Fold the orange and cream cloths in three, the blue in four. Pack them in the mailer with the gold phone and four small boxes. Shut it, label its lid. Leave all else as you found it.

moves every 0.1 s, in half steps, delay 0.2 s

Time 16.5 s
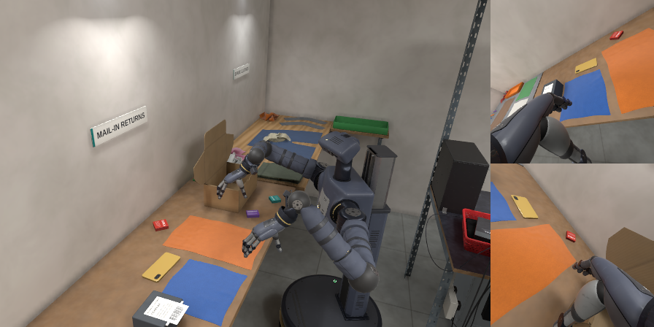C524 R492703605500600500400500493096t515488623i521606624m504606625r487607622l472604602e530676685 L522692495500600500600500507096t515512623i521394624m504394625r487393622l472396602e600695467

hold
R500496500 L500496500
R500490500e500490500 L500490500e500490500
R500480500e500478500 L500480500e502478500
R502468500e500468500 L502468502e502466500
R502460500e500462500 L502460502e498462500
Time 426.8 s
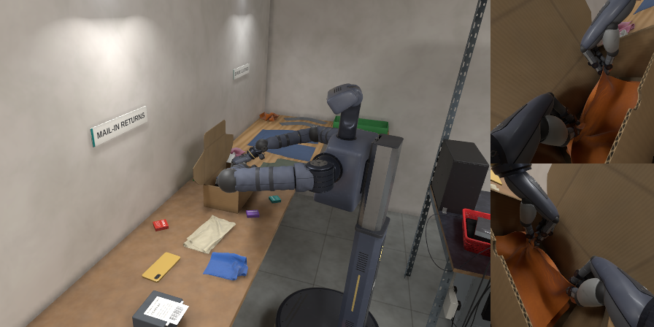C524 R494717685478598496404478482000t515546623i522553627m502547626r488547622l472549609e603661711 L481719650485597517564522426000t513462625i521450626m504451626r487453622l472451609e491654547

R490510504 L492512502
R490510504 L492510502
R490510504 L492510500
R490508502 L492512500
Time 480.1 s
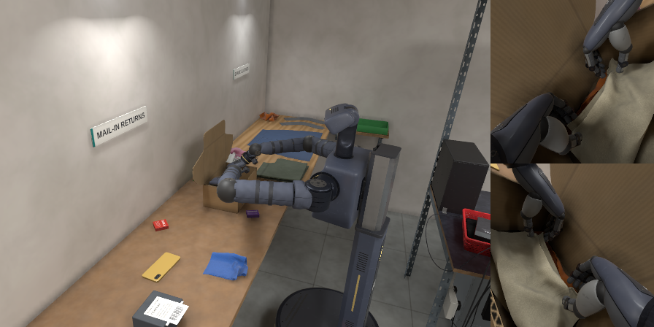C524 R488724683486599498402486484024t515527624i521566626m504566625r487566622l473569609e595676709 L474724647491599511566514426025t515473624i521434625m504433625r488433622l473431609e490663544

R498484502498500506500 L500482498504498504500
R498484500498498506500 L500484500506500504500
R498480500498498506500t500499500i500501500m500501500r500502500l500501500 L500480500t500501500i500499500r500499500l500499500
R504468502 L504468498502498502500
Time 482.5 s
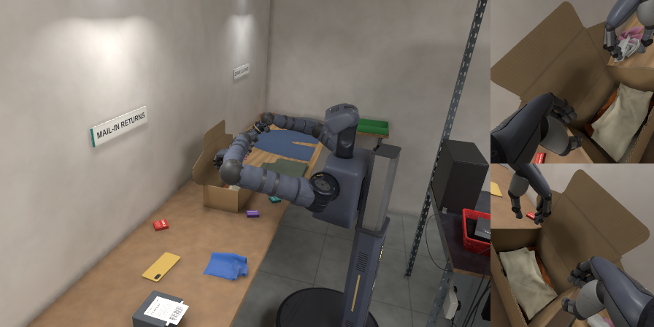C524 R504683689489599498402489485030t515524624i521569626m504569626r487570622l472572609e607658715 L483683638492599507572510432030t515476624i521431625m504431625r488430622l473428609e493640537

hold
R516502492500498498500t500497500i500503500m500504500r500503500l500504500 L503502466500508498500t500501500i500499500m500498500r500499500l500499500
R532502481t500496500i500504500 L505504430498518498500t500503500i500497500m500497500r500498500l500497500
R540502475500498498500t500494500i500506500m500506500r500506500l500506500 L506502412498522498500
R542502475500496498500t500497500i500503500m500503500r500503500l500503500 L506502412498522498500t500503500i500497500m500497500r500497500l500497500
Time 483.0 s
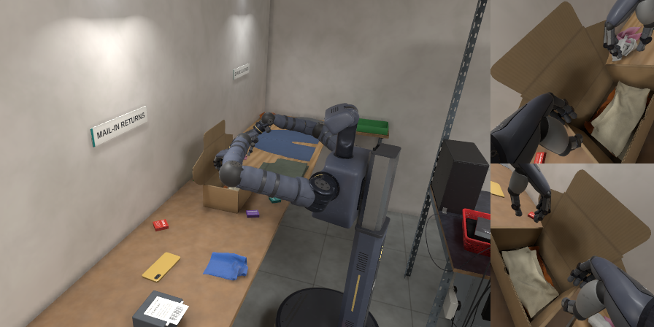C524 R507684688490599498402490484034t515522624i521571626m504572626r487572622l472575609e609658715 L484684631494600507568509427032t515476624i521430625m504430625r488429622l473427609e494642529

R540504479500496496500t500494500i500506500m500506500r500506500l500505500 L504504418498520498500
R540506481500496496500t500497500i500503500m500503500r500503500l500503500e526494505 L504504420496520498500t500503500i500498500m500498500r500497500l500498500e528514411
R538504479t501492501i500507500m500507500r500507500l501505500 L504504418496522498500
R540502477500498498500t501497501i500503500m500502500r500503500l500503500 L506502416498522498500t501503500i500498500m500498500r500498500l500497500
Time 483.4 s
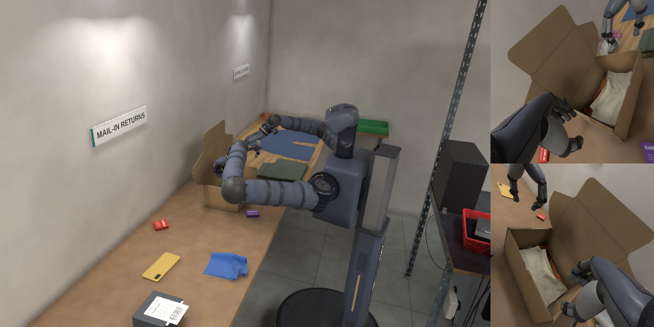C524 R514685683492600498402492482044t514517624i521576626m504577626r487577622l472579609e614658716 L485684615495600506557508418037t514479624i521427625m504427625r488427622l473425609e496646513

R540502477502496498500t500492500i500508500m500507500r500508500l501505501 L506504416498522496500
R538502477502496496500t500498500i500502500m500502500r500502500l500503500 L504504418496522496500t500502500i500497500m500497500r500498500l500497500
R538504479500498496500t500492500i500508500m500508500r500508499l500507499 L504504420496522498500t500502500
R538506479500496498500t500494500 L504506418496522498500
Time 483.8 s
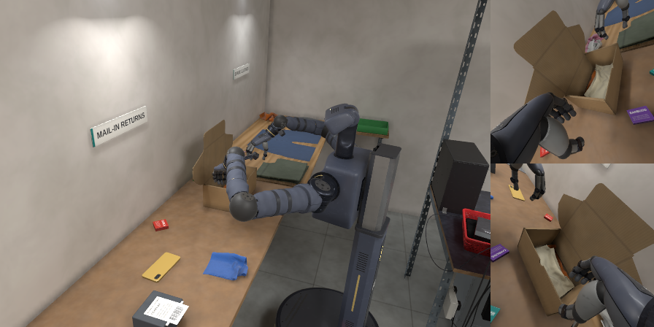C524 R523686678493600499402493479057t515511625i521583626m504583626r487584622l473585610e620658717 L486685597498600505543506410042t515482624i521425625m504425625r488424622l473422609e504651495

R534512475500496498500 L506512418498524498500
R529518471500496496500 L508518420498526500500
R525522471500496496500 L506522420498528500500
R525524471500496496500 L506524420496528500500
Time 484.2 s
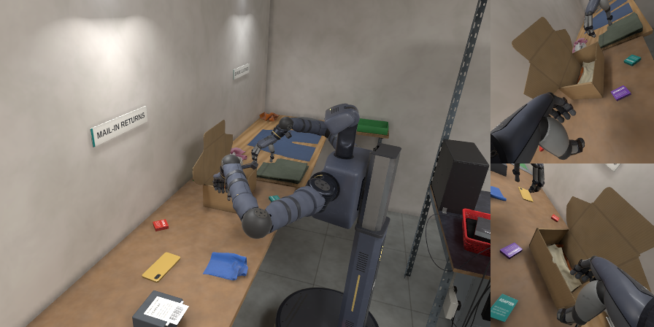C524 R531687673495600499403495477069t515505625i521589626m504589626r487590621l473590608e624658718 L487687579500600504527504404046t515483624i521423625m504423625r488423622l472421609e515657481

R525524471e508498500 L508524420496528500500
R527524471500496498500 L508524420498528500500
R527522471500496498500 L508522420498528500500
R525522471500496496500 L508522420496528500500
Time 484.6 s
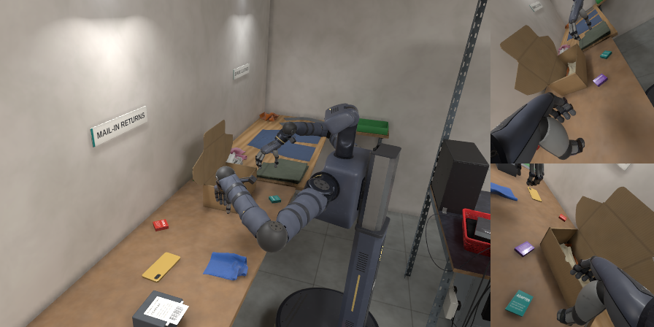C524 R537693666497600499403497474070t515504625i521589626m504589626r487590621l473590608e627659718 L489693559500600502504502400046t515483624i521423625m504423625r488423622l473420609e529663470

R525522471502496496500 L508522420496528498500e538518483
R525526473 L508526422498528498500e536518483
R520538478500498498500 L509538438498524500500e530514487
R514550482500496498500 L511550456498520500500
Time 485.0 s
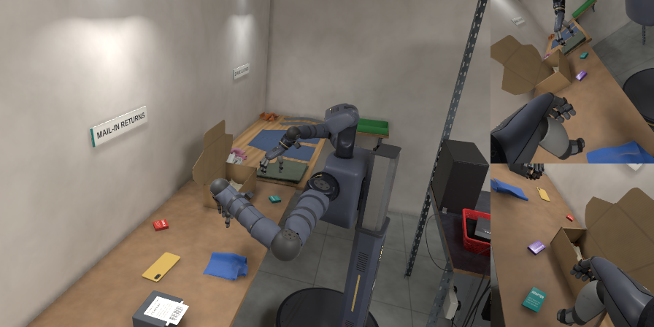C524 R543698660500600500404500472070t515504625i521589626m504589626r487590621l473590608e628660718 L491698542501600501483501401046t515483624i521423625m504423625r488423622l473420609e538667465

R510556484 L511556466498520500500
R508554486500498500500 L511554470500518500500
R506534490 L508534482500510500500
hold
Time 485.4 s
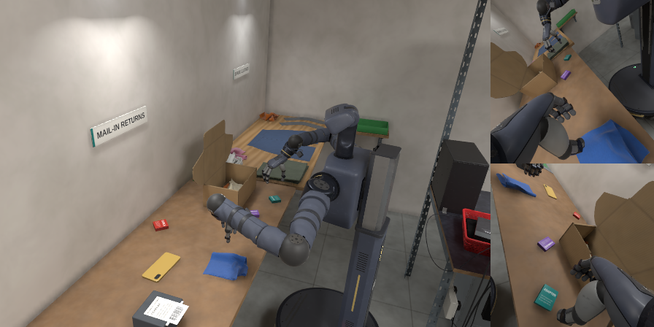C524 R545710656500600500405500470070t515504625i521589626m504589626r487590621l473590608e628665718 L493710533500600500469500405046t515483624i521423625m504423625r488423622l473420609e543668463

L500500500
hold
hold
hold
L500514502t500499500i500501500m500501500l500501500
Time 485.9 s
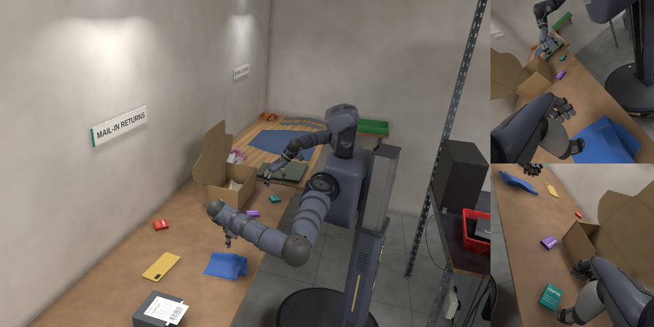C524 R546711656500600500405500470070t515504625i521589626m504589626r487590621l473590608e628666718 L494711532500600500468500405046t515483624i521423625m504423625r488423622l473420609e544668463

L500532506r500501500
L500538508
L500538508t500499500l500501500
L500538506500502502500i500501500m500501500
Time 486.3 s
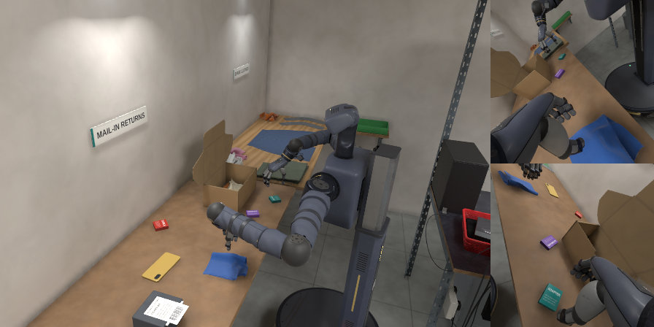C524 R546711656500600500405500470070t515504625i521589626m504589626r487590621l473590608e628666718 L494716533501600500468500405044t515483624i521424625m504424625r488423622l472421609e544668463

L500538504
L500532504
L500528502
L500526500
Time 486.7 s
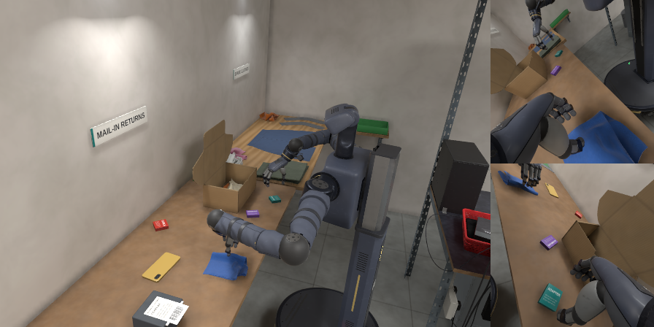C524 R546711656500600500405500470070t515504625i521589626m504589626r487590621l473590608e628666718 L494724534500600500467500406043t515482624i521425625m504425625r488424622l472422609e542667463

L500526498
L500526500
L502526500
hold
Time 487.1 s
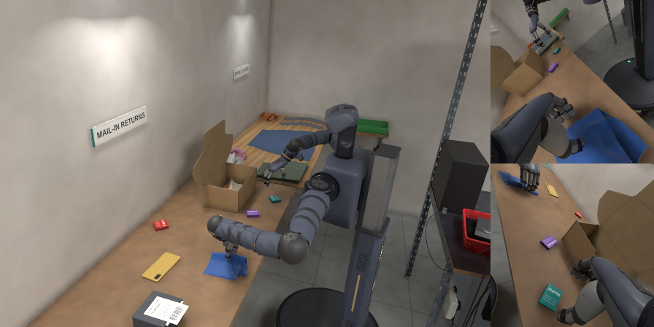C524 R546711656500600500405500470070t515504625i521589626m504589626r487590621l473590608e628666718 L494730534500600500467500406043t515482624i521425625m504425625r488424622l472422609e541667463

L500504500
hold
hold
hold
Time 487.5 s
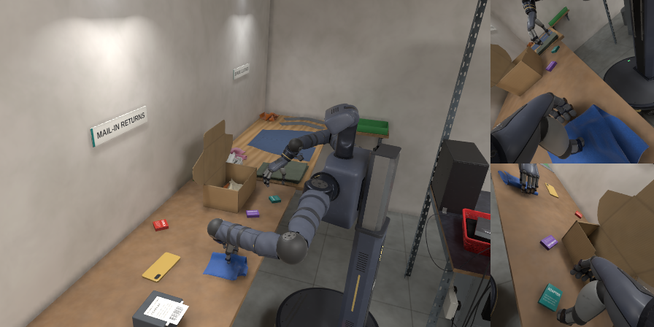C524 R546711656500600500405500470070t515504625i521589626m504589626r487590621l473590608e628666718 L494732534500600500467500406043t515482624i521425625m504425625r488424622l472422609e541666464

L500500498t500496500i500504500m500504500r500505500l500505500
Lt500495500i500505500m500505500r500506500l500506500
L500500498i500505500m500505500r500506500l500506500
L498500498t500496500i500505500m500505500r500506500l500506500
L498500496t500496500i500505500m500505500r500506500l500505500
Lt500496500i500505500m500505500r500506500l500505500
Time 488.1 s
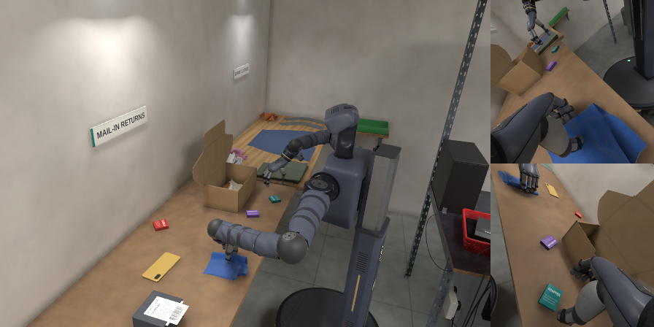C524 R546711656500600500405500470070t515504625i521589626m504589626r487590621l473590608e628666718 L494732534500600500467500406034t515478624i521430625m504430625r488430622l472428609e541666464

L500500496t500496500i500505500m500505500r500506500l500505500
Lt500495500i500505500m500505500r500506500l500505500
L500500498t500495500i500506500m500505500r500506499l500505500
L498500498t500495500i500506500m500505500r500506499l500505500
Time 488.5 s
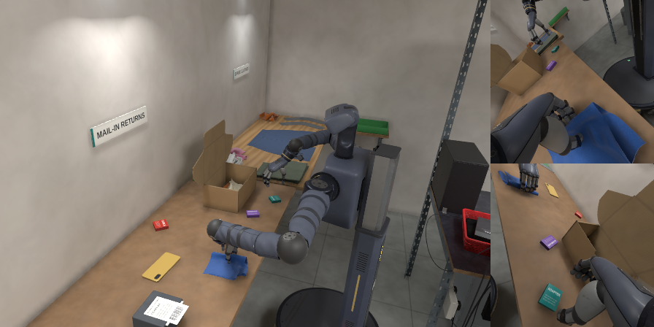C524 R546711656500600500405500470070t515504625i521589626m504589626r487590621l473590608e628666718 L493732533500600500467500406024t515474625i521436626m504436625r488437622l472434609e541666463

L498500496t500495500i500506500m500505500r500506500l500504500
Lt500495500i500506500m500505500l500504500
L500500496t500494500i500506500m500505500r500505500l500504500e504510500
Lt500494500i500506500m500506500r500506500l500505500e502508500
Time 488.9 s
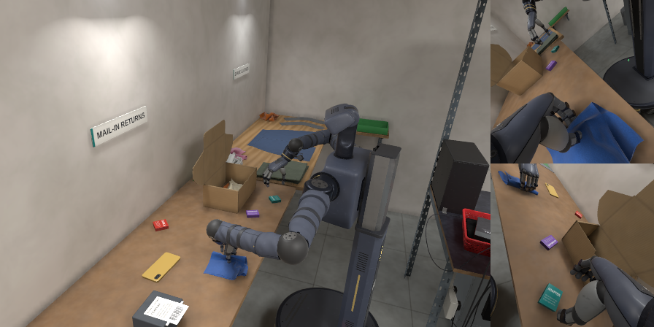C524 R546711656500600500405500470070t515504625i521589626m504589626r487590621l473590608e628666718 L493732533500600500467500406013t515469625i521442626m504441626r488444622l472440609e541666463

Lt500494500i500507499m500506500l500505500
Lt500493499i500507498m500506499r500505500l501505500
Lt499492499m500506499l501505500
Lt500490497i499507498m500503498l501505500
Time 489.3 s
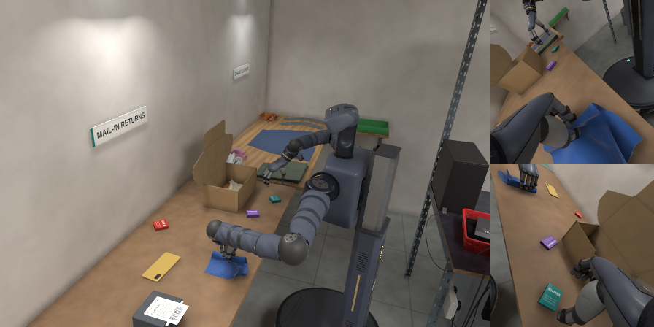C524 R546711656500600500405500470070t515504625i521589626m504589626r487590621l473590608e628666718 L493732532500600500467500406002t515465625i522448626m504447626r488450622l472446609e542667463

Lt501478492i498513495m500506497l500503500
Lt503467485i497519491m501510494
Lt504465483i497521490m501511494
hold
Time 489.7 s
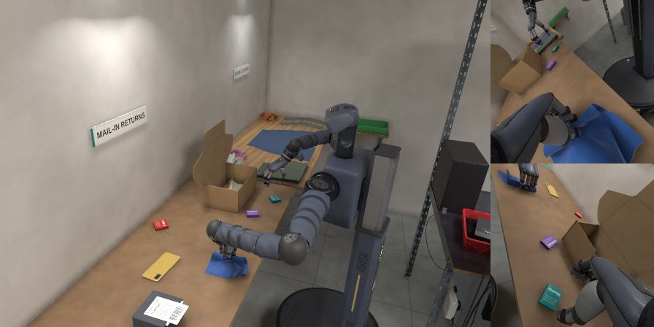C524 R546711656500600500405500470070t515504625i521589626m504589626r487590621l473590608e628666718 L493732532500600500467500406001t515464625i522448626m504448626r488453622l473451609e542667463

hold
hold
L498502498
hold
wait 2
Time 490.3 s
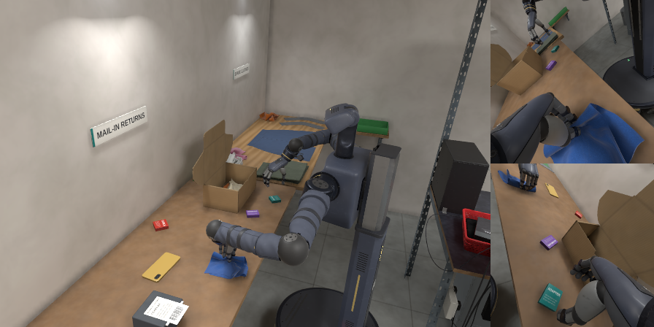C524 R546711656500600500405500470070t515504625i521589626m504589626r487590621l473590608e628666718 L493732532500600500467500406000t515463625i521447626m504448626r488453622l472451609e542667463

L500490498
L500480496
L498474496
L498472498
L498472498
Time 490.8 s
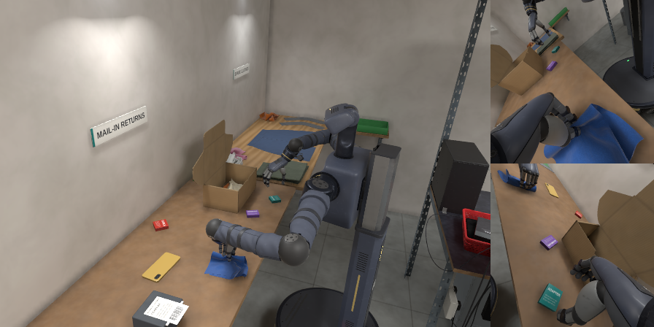C524 R546711656500600500405500470070t515504625i521589626m504589626r487590621l473590608e628666718 L493729531500600500467500406000t515463625i521448626m504448626r488453622l472451609e543667463

L500472496
L498468496
L496464496
L494462496
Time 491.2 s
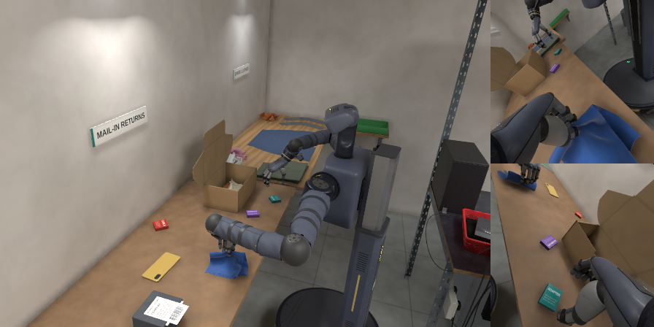C524 R546711656500600500405500470070t515504625i521589626m504589626r487590621l473590608e628666718 L492723531500600500467500406000t515463625i521448626m504448626r488453622l472451609e544668463

L494462496
L496462496
L496462496
L492460504
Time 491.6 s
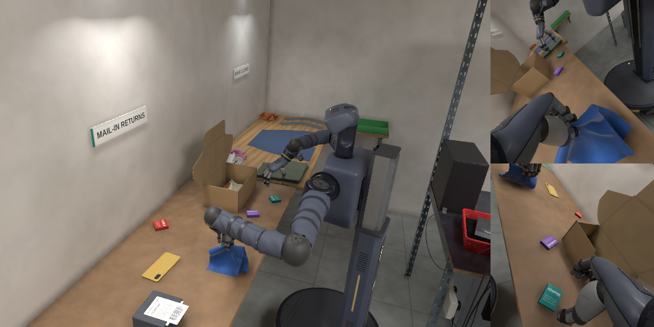C524 R546711656500600500405500470070t515504625i521589626m504589626r487590621l473590608e628666718 L491715530500600500467500406000t515463625i521448626m504448626r488453622l472451609e543667463

L490460512
L488462516
L488460516
L488460516
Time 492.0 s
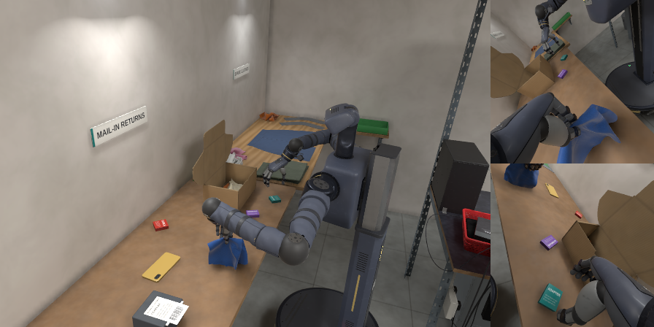C524 R546711656500600500405500470070t515504625i521589626m504589626r487590621l473590608e628666718 L490706531500600500467500406000t515463625i521448626m504448626r488453622l472451609e540666464

L488460516
L488460516
L490462516
L494476510
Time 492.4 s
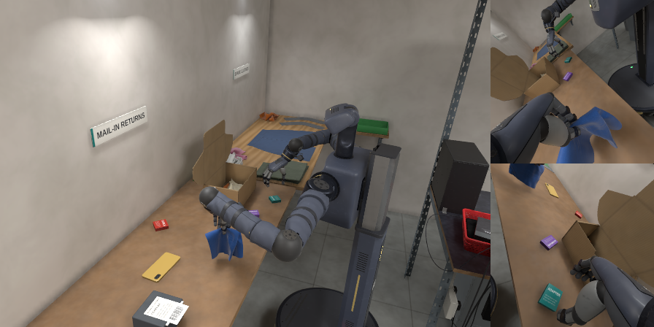C524 R546711656500600500405500470070t515504625i521589626m504589626r487590621l473590608e628666718 L487699534500600500467500406000t515463625i521448626m504448626r488453622l472451609e536665466

hold
hold
hold
hold
